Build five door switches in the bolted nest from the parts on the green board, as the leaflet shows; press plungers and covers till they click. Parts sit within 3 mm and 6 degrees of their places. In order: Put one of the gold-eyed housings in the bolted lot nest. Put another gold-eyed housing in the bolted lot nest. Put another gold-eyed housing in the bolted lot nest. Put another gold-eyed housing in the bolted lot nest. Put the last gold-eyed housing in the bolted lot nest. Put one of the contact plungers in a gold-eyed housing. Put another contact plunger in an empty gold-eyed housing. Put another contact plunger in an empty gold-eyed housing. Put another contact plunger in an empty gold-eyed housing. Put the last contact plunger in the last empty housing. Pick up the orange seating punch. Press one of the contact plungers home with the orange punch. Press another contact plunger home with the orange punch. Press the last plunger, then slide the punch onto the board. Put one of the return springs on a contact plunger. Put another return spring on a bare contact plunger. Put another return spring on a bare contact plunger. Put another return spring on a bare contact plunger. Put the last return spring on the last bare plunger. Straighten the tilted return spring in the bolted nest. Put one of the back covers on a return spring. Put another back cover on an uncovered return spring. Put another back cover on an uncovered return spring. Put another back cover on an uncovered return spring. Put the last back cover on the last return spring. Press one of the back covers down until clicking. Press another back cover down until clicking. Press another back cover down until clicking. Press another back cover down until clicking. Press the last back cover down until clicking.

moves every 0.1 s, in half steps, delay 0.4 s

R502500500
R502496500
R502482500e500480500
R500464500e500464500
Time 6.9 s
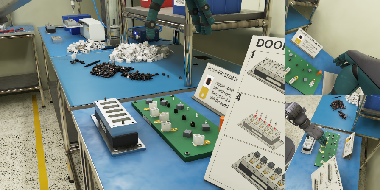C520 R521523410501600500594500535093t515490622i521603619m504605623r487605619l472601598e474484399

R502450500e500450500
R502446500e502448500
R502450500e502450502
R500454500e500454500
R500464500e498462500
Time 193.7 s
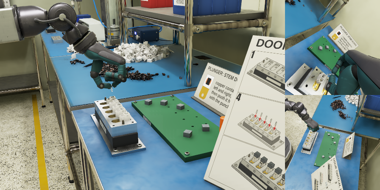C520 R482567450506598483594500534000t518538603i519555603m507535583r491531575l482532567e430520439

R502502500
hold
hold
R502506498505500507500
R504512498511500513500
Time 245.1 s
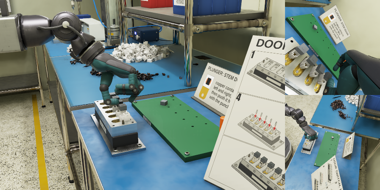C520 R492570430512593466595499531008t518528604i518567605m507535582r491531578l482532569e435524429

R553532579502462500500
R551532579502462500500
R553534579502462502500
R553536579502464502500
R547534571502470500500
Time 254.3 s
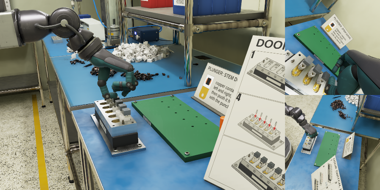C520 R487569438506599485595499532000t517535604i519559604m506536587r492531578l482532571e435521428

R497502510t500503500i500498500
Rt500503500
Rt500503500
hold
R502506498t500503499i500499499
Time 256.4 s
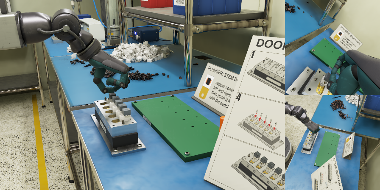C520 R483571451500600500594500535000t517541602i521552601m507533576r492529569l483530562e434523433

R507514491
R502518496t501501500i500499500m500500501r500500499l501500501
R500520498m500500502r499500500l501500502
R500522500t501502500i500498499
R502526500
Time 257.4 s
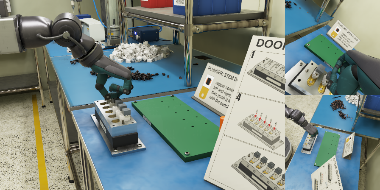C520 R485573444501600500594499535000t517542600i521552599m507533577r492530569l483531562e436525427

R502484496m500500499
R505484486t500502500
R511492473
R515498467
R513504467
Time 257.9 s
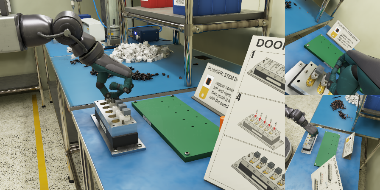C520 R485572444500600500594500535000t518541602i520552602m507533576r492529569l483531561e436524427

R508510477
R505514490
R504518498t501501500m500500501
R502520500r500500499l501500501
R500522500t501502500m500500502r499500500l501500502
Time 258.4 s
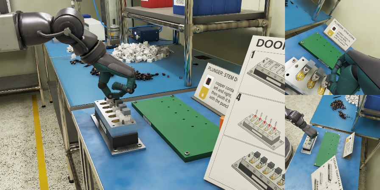C520 R488571437500600500594500535000t517541603i520552602m507533575r492529569l483531561e438522422

R502526500m500500501r500500499l501500501
Rm500500499
Rr500500498
R502510500
R502500500
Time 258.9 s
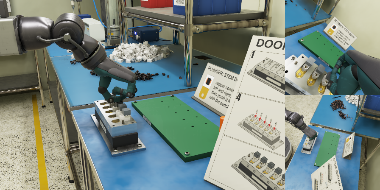C520 R488573436501600500594499535000t517541600i520552600m507533577r492529569l483531562e439524421

R502492500
R502484496
R506484484l501500500
R511490473
R513498467
R513504469
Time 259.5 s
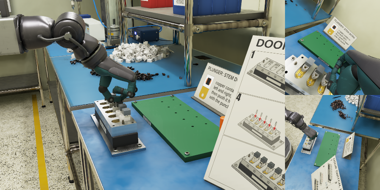C520 R488572436500600500594500535000t517541602i520552601m507533576r492529569l483531562e439524421

R510510479
R505514488
R502518496t500501500m500500501l500501501
R502520500r499500500l500501502
R502522500t500502500m500500502
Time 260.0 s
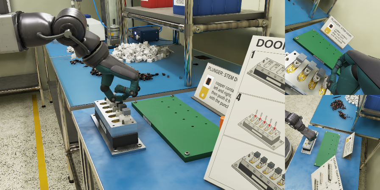C520 R490570430501600500594500535000t517541603i520552602m507533576r492529569l483530561e441522416

R502526500m500500501r500500499l501500501
Rm500500499
Rr500500498l501500500
R502510500t501501503
R502500500
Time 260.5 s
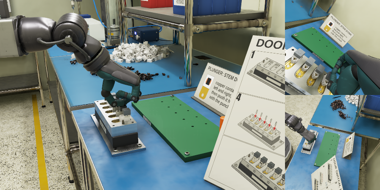C520 R491573429501600500594499535000t517541601i520552601m507533577r492529569l482531562e441524415

R502490500
R502484498r500500498l501500500
R505484486
R511492473t501502499
R515498465
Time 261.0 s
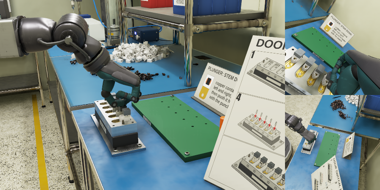C520 R491573429500600500594500535000t517541601i520552601m507533576r492529569l483531561e441524415

R515504467
R510510479
R505514488
R502518496t500501500m500500501r499500500l501500501
R500520500l501500502
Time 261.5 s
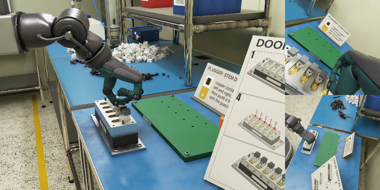C520 R492570424501600500594500535000t517541603i520552602m507533576r492529568l483531561e443522411

R500522500t500502500
R502526500t501501501r500500499
Rl501501500
Rm500500499r500500498
R504510500
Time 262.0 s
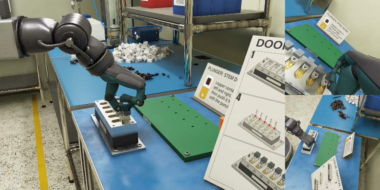C520 R493573421501600500594499535000t517541601i520552601m507533576r492529569l483531561e444524408

R502500502
R502490500
R500484500
R492480497
R484484494
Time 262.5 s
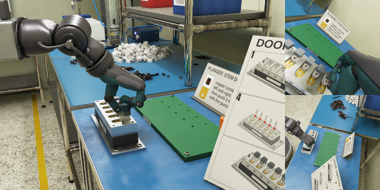C520 R493573421501600500594499535000t517541600i521552600m507533576r492529569l483531561e444525408

R484488494
R490492495
R496496498
hold
Ri500498500l501500501
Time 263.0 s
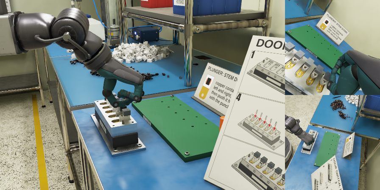C520 R492569421501600500594500535000t517541603i520552602m507533576r492529569l483531561e442521408

Rm500500501r500500499
R500496500i500499499r499500500l501500502
R500470504498500500500t500496503i499504501m500501503r500500502l501500503
R499440506494500499500t500488503i498515503m500501503r499501506l500501506
R497420512492500497500t499483502i497518503m500500507r500502507
R492418517490500497500t499485501i498518502m499501506r499502506
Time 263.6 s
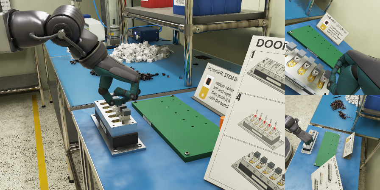C520 R490568420501600500594500535000t517540603i520552603m507533576r492529569l483531561e441520408

R492428519492500497500t499491500i499510500r500501503l500501502
R494442518494500497500t499496499m500501502l500501504
R497468510t500498499m500502503
Rl500500502
R502500500l500500501
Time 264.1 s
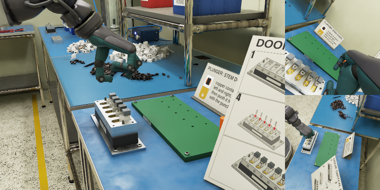C520 R489551423503600494594500535015t516523606i517573606m506534584r491531577l482532567e439508411

hold
hold
hold
hold
hold
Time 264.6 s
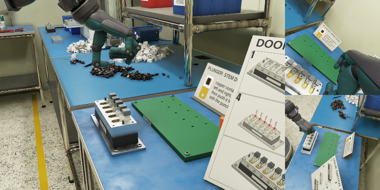C520 R488545424504600492594499535020t516521605i517575605m506536587r491532578l482532570e438501414

hold
hold
hold
hold
hold
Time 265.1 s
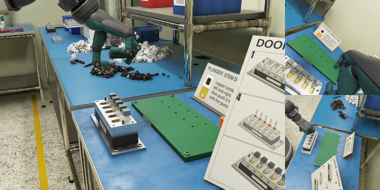C520 R488545424503600492594499535020t516520605i517575605m506536587r491532578l482532570e438501414

done
